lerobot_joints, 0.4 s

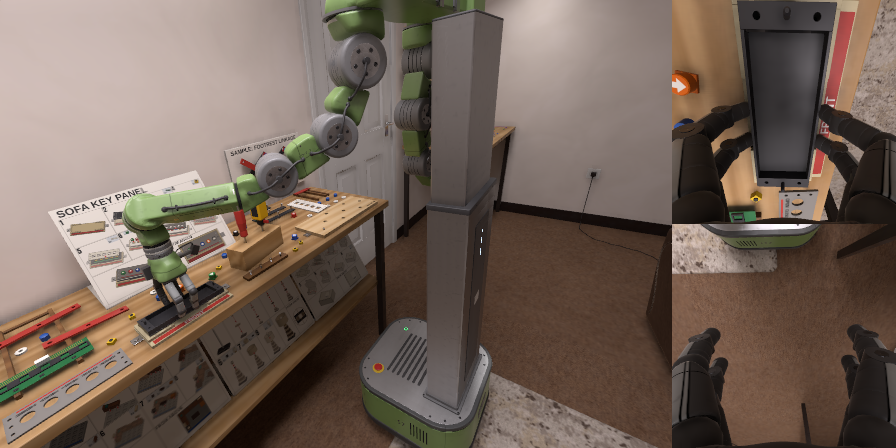R joints 101 -21 20 66 160 77 57, 68 -424 624, -1 0 -100, 100 -1 -1, 126, tips 18 -74 147, 18 74 147, -18 74 147, -18 -74 147. L joints 56 27 27 37 143 110 87, 412 646 847, -5 1 -100, -100 2 5, 64, tips 18 40 143, 18 -40 144, -18 -40 144, -18 40 143. Torso joints 774. Base. Camera -317 863 1330, 58 -69 -43, -79 -61 -9
{"right_j1.pos": 100.6, "right_j2.pos": -21.5, "right_j3.pos": 20.2, "right_j4.pos": 66.0, "right_j5.pos": 160.4, "right_j6.pos": 76.6, "right_j7.pos": 57.4, "right_grip.pos": 100, "right_thumb_x.pos": 18.4, "right_thumb_y.pos": -73.9, "right_thumb_z.pos": 146.7, "right_index_x.pos": 18.4, "right_index_y.pos": 73.7, "right_index_z.pos": 146.7, "right_middle_x.pos": -18.4, "right_middle_y.pos": 73.7, "right_middle_z.pos": 146.7, "right_ring_x.pos": -18.4, "right_ring_y.pos": -73.7, "right_ring_z.pos": 146.7, "left_j1.pos": 55.7, "left_j2.pos": 27.0, "left_j3.pos": 27.0, "left_j4.pos": 36.9, "left_j5.pos": 143.3, "left_j6.pos": 110.5, "left_j7.pos": 87.5, "left_grip.pos": 51, "left_thumb_x.pos": 18.4, "left_thumb_y.pos": 40.1, "left_thumb_z.pos": 142.7, "left_index_x.pos": 18.4, "left_index_y.pos": -40.0, "left_index_z.pos": 144.2, "left_middle_x.pos": -18.4, "left_middle_y.pos": -39.8, "left_middle_z.pos": 144.1, "left_ring_x.pos": -18.4, "left_ring_y.pos": 40.3, "left_ring_z.pos": 143.1, "t1.pos": 774.0, "forward.pos": 0.0, "left.pos": 0.0, "turn_left.pos": 0.0}

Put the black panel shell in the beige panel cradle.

{"right_j1.pos": 100.6, "right_j2.pos": -21.5, "right_j3.pos": 20.2, "right_j4.pos": 66.0, "right_j5.pos": 160.4, "right_j6.pos": 76.6, "right_j7.pos": 57.3, "right_grip.pos": 100, "right_thumb_x.pos": 18.4, "right_thumb_y.pos": -73.8, "right_thumb_z.pos": 146.7, "right_index_x.pos": 18.4, "right_index_y.pos": 73.6, "right_index_z.pos": 146.7, "right_middle_x.pos": -18.4, "right_middle_y.pos": 73.6, "right_middle_z.pos": 146.7, "right_ring_x.pos": -18.4, "right_ring_y.pos": -73.6, "right_ring_z.pos": 146.7, "left_j1.pos": 57.0, "left_j2.pos": 25.2, "left_j3.pos": 26.8, "left_j4.pos": 39.2, "left_j5.pos": 146.7, "left_j6.pos": 108.9, "left_j7.pos": 87.0, "left_grip.pos": 39, "left_thumb_x.pos": 18.4, "left_thumb_y.pos": 23.2, "left_thumb_z.pos": 138.9, "left_index_x.pos": 18.4, "left_index_y.pos": -15.7, "left_index_z.pos": 139.7, "left_middle_x.pos": -18.4, "left_middle_y.pos": -15.6, "left_middle_z.pos": 138.8, "left_ring_x.pos": -18.4, "left_ring_y.pos": 15.6, "left_ring_z.pos": 138.1, "t1.pos": 774.0, "forward.pos": 0.1, "left.pos": -0.1, "turn_left.pos": 0.0}
